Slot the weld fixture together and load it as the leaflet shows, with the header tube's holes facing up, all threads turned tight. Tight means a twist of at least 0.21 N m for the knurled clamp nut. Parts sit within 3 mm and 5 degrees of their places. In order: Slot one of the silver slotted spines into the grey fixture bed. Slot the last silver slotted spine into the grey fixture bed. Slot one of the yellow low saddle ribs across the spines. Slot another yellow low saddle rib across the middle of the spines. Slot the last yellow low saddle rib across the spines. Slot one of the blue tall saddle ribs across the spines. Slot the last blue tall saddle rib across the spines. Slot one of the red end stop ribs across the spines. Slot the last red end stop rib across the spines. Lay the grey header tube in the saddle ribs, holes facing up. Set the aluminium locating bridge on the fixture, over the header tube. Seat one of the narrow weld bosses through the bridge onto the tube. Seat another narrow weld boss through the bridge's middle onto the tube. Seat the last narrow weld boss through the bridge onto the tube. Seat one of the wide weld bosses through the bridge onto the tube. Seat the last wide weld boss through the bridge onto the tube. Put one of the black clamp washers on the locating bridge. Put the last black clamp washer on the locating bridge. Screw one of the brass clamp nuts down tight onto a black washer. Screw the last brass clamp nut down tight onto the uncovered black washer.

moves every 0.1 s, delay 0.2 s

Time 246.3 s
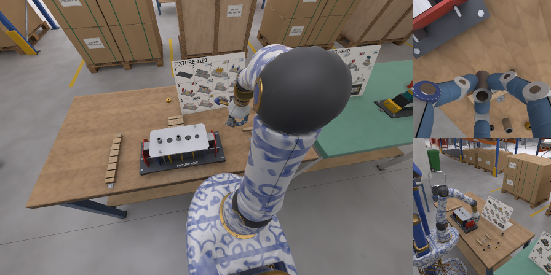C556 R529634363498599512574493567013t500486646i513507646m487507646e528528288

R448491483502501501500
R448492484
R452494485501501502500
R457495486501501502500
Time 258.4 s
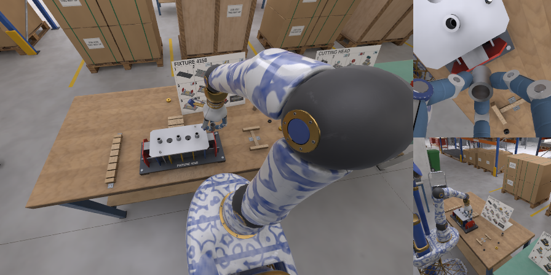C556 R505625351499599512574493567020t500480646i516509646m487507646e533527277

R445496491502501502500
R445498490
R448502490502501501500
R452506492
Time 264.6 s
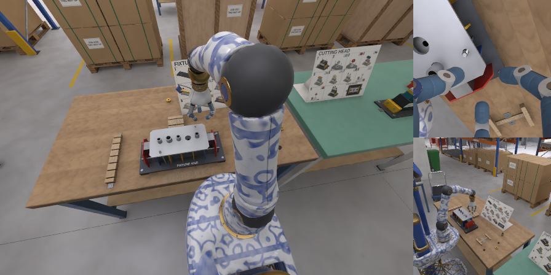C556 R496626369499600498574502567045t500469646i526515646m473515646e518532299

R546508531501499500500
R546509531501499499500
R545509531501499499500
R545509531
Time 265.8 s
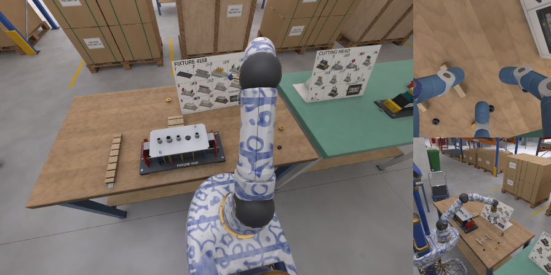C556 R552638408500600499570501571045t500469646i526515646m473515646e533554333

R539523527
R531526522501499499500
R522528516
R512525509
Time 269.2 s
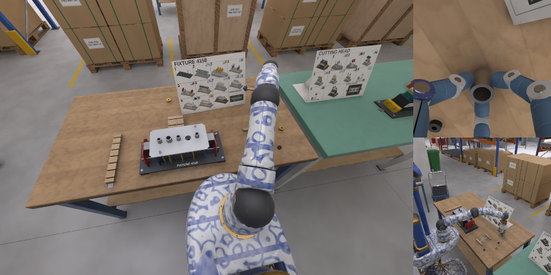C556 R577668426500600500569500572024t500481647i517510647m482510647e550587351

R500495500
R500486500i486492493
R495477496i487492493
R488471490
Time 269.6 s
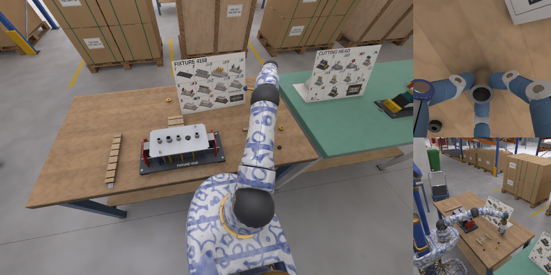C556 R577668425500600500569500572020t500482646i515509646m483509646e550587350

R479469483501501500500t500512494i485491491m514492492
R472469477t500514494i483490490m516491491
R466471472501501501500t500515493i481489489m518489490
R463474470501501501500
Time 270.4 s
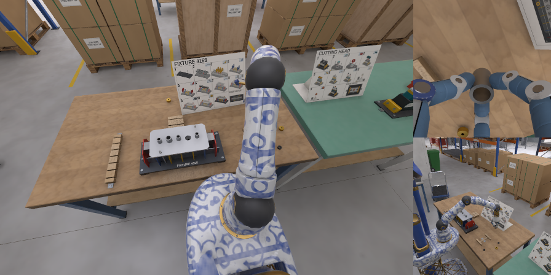C556 R557646410499600504571497571020t500482646i515509646m484509645e536555334

R460482468501501501500
R460483468501501501500
R459484468501501501500
R459484468501501501500
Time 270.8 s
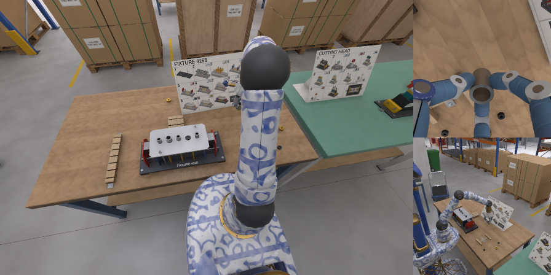C556 R541639396499600507572496570020t500482646i514509646m484509646e529542319

R459484468501501500500
R459485467501501500500
R459486468501501501500
R459487468501501501500
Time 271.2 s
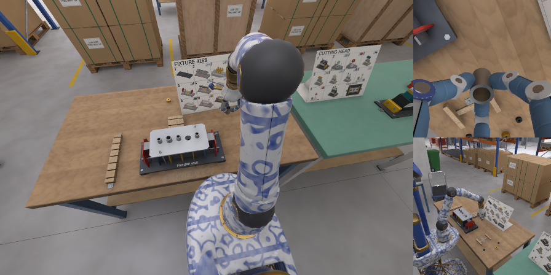C556 R524632383499599510573494568020t500482646i514509646m484509646e525533304

R459487468501501501500
R459488467502501501500
R458490467502501501500
R458492467501501501500
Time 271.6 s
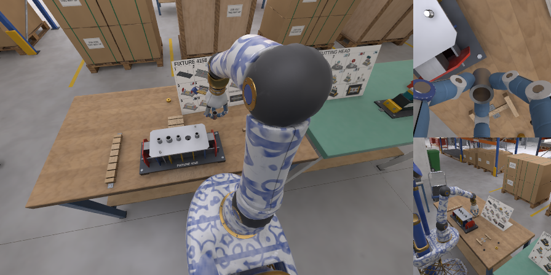C556 R507627369498599513574493567020t500482646i514509646m484509646e526529290

R460496468501501501500
R463501470501501501500
R468506475501501501500
R477513482
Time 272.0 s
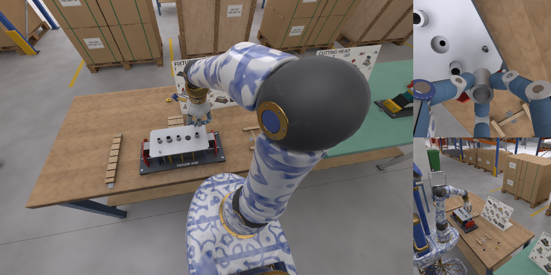C556 R490624355497599516575491566020t500482646i514509646m484509646e528527281

R486517489
R494519495
R498514498
R500507499
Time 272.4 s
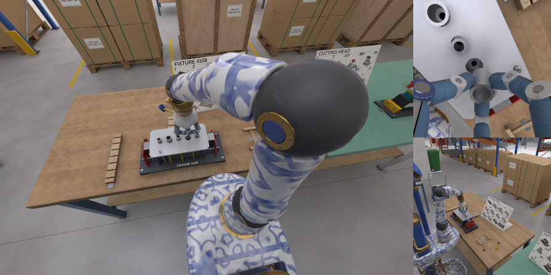C556 R480628347497599517576491565020t500482646i514509646m484509646e526527280

hold
hold
hold
R500502501501500500500
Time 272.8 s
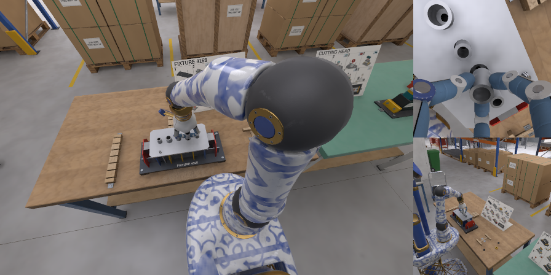C556 R479632346497599517576492565020t500482646i514509646m484509646e525528282

R500506501501500501500
R500507501
R500505501
R500503500
R500501499
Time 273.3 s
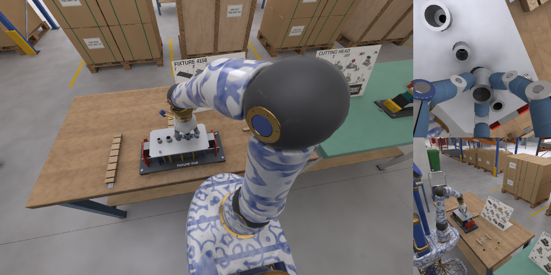C556 R479634347496598518576492565020t500482646i514509646m484509646e524528282

R501501498
R501501498
R501501498i482489489m516489490
hold
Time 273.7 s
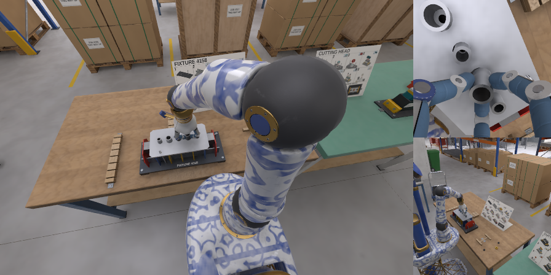C556 R479635346496598518576492565019t500482646i515509646m484509645e524528283

R500500499499500500500
R500500501496500500500
R500501503493500499500
R500502504491501498500
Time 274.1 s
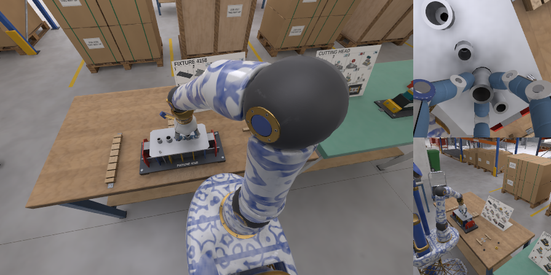C556 R479635346496598517576492565020t500482646i515508646m484509645e524528282

R499503504491500498500
R499503503493500499500
R500504503495500499500
R500504502497500500500
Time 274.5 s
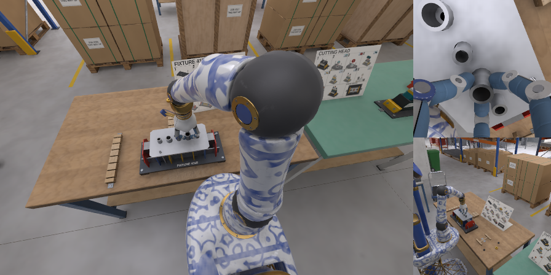C556 R479636347498600506576498565020t500482646i515508646m484509645e520529288

R500505501
R500505500
R500504500
R500502500
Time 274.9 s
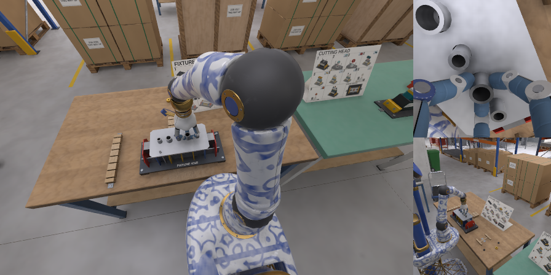C556 R479638347499600501576501565020t500482646i515508646m484509645e518530291

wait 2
Rt500508497i490494496m509494496
R500500500t500501500i499500500m501500500
R500499500t500499500i501500500m499500500
R500499500t500499500i501501500m499500500
R500497500t500498499i501501499m499501499
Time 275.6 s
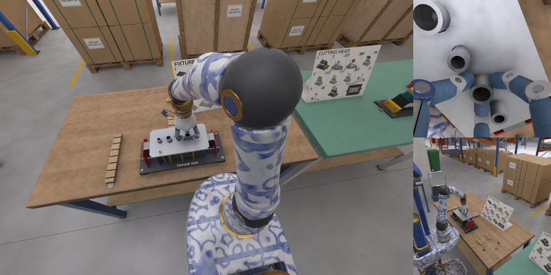C556 R479639347498600501576501565021t500481646i515509647m483509646e518530291

R500495500t500498499i502501499m498501499
R500489500t500497499m498501499
R500484500t500498500i503501500m498501500
R500481500t500498501i503502501m499501501
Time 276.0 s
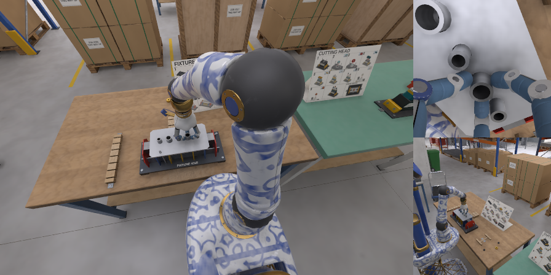C556 R479638347498600501576501565025t500479646i517510646m481510645e518530291

R500481500
R500487500m499501501
hold
hold
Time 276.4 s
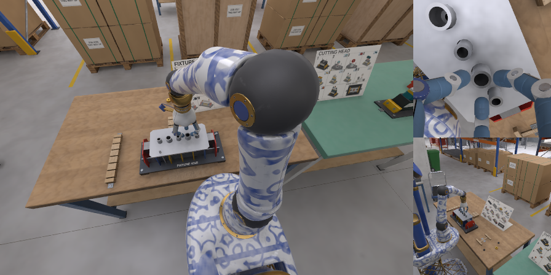C556 R479630347498600501576501565031t500476646i520512646m480511646e521529288

Ri501500500
Rt500499500
Rt500491503i508504503m493505503
Rt500476505i523514505m477514506
Rt500459503i538522503m463522503
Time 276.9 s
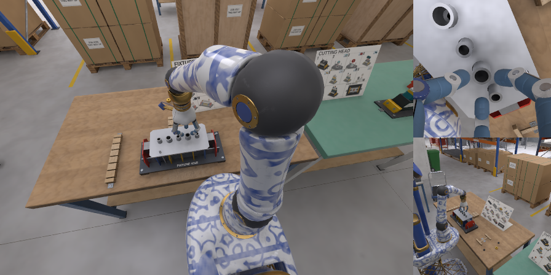C556 R479629347498600501576501565033t500475647i521512647m479512646e521529287

Rt500456498i541524497m459523497
Rt500467495m471516494
Rt500484496
Rt500493498
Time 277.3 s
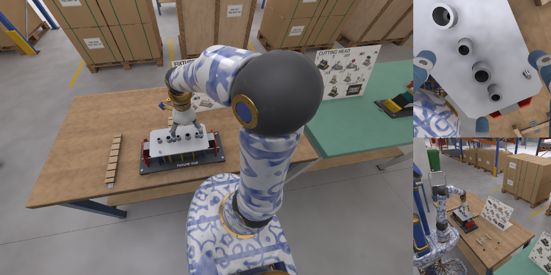C556 R479629347498600501576500565126t500429650i562536650m439535650e521529287

Ri502501499
Rm499501500
R501499501t500506500i498499500m503499500
R506495503t500512500i493496500m508495500
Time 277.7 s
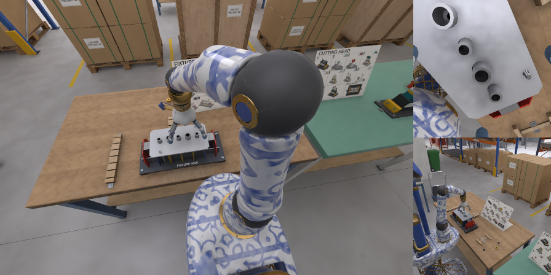C556 R479629347498600501576500565142t500417647i570541647m430540646e521529287

R513492505t500512500i490494500m511494500
R524494510t500509500i491495500m510494500
R534498515t500506500i491495500m510494500
R542502519t500505500i491495500m510494500
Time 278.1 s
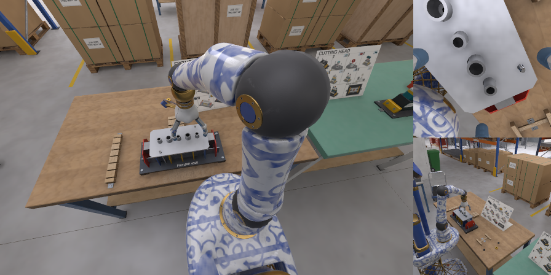C556 R483627349498600501575501566125t500430647i562536647m439535647e522529287

R548505521t500505499i491495499m510494500
R550507521500499499500t500506499i491495499m510494500
R550509521500498499500t500507500i490494500m510494500
R550510522500496499500t500508500i489494500m510494499
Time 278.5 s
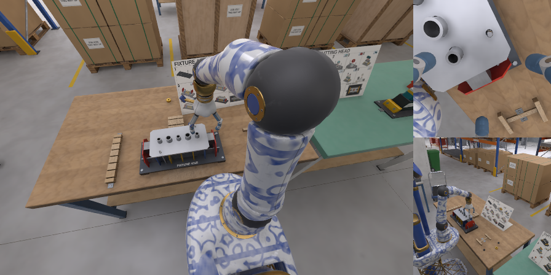C556 R501628357498600501575501566103t500437647i551529647m451528647e525528288

R550510522500492499500t500509500i489494497m510494494
R550511522500489499500t500509500i490494493m511494490
R550512521500488499500t500508500i490494489m511494488
R549512522500486499500t500509497i489494489m510494491
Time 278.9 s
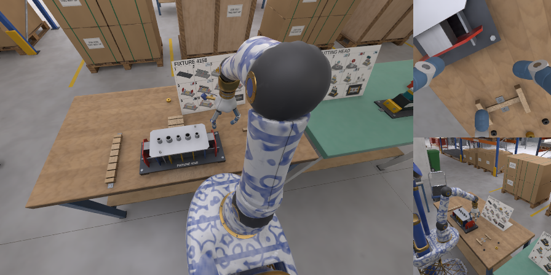C556 R521632366498600500569501572075t500448647i538522645m464520643e527530294

R549512522501485499500t500511493i490494493m508496496
R550513521501485499500t500512489i497498497m503499499
R549513521500485499500t500512489i498498499m503499500
R549514521500485499500t500510493i497498500
